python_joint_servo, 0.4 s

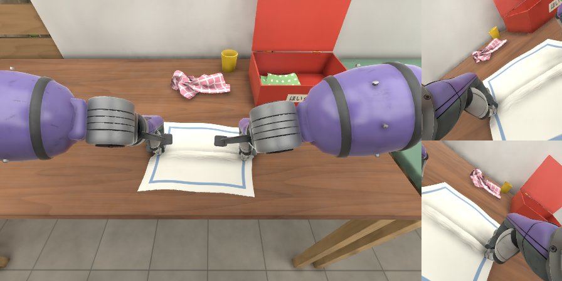R joints 127 37 -115 120 -138 71 -79, 509 -87 18, 0 0 -100, 100 -4 0, 0, tips 15 33 125, 21 47 124, 4 48 125, -13 47 121. L joints 127 48 -115 121 41 -63 88, 518 135 17, 0 0 -100, -100 4 0, 0, tips 14 -41 124, 21 -49 125, 5 -48 124, -13 -47 122. Torso joints 329. Base. Head 0 49. Camera 191 0 426, 66 0 -75, 0 -100 0
right.servo_j([2.223, 0.648, -2.011, 2.103, -2.414, 1.245, -1.385])
right.gripper.move(0.000)
right.move_thumb(0.015, 0.033, 0.125)
right.move_index(0.021, 0.047, 0.124)
right.move_middle(0.004, 0.048, 0.125)
right.move_ring(-0.013, 0.047, 0.121)
left.servo_j([2.213, 0.829, -2.002, 2.105, 0.713, -1.104, 1.539])
left.gripper.move(0.000)
left.move_thumb(0.014, -0.041, 0.124)
left.move_index(0.021, -0.049, 0.125)
left.move_middle(0.005, -0.048, 0.124)
left.move_ring(-0.013, -0.047, 0.122)
torso.move(0.329)
base.move(0.000, 0.000, 0.000)
head.move(-0.001, 0.851)

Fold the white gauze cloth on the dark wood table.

right.servo_j([2.245, 0.656, -1.998, 2.116, -2.386, 1.255, -1.399])
right.move_thumb(0.016, 0.048, 0.120)
right.move_index(0.020, 0.040, 0.122)
right.move_middle(0.004, 0.044, 0.123)
left.servo_j([2.233, 0.837, -1.988, 2.117, 0.742, -1.117, 1.524])
left.move_thumb(0.017, -0.052, 0.120)
left.move_index(0.020, -0.042, 0.122)
left.move_middle(0.005, -0.046, 0.123)
left.move_ring(-0.013, -0.048, 0.122)
